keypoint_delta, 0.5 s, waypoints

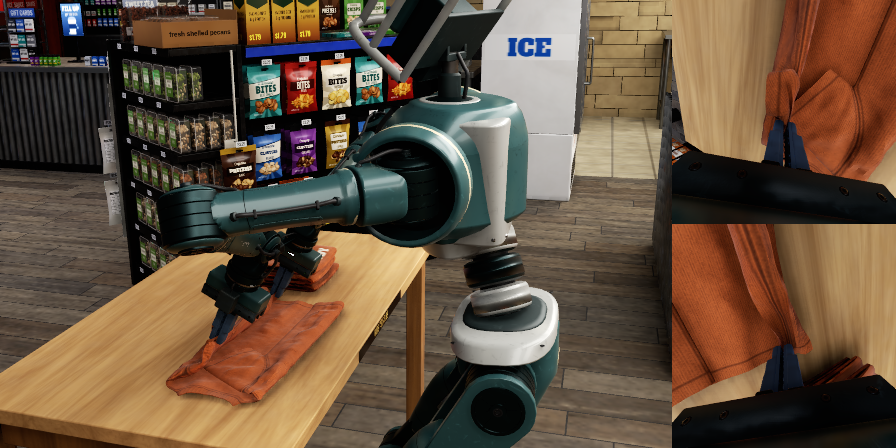R -145 653 1653, -41 90 12, -85 -43 31, 2. L -230 618 1349, -41 90 14, 84 43 -34, 4. Base. Camera 688, -1 29 96, 100 2 0

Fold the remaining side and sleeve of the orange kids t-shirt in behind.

R513510495476490506485491503 L523531491476490508485491504 B500500500
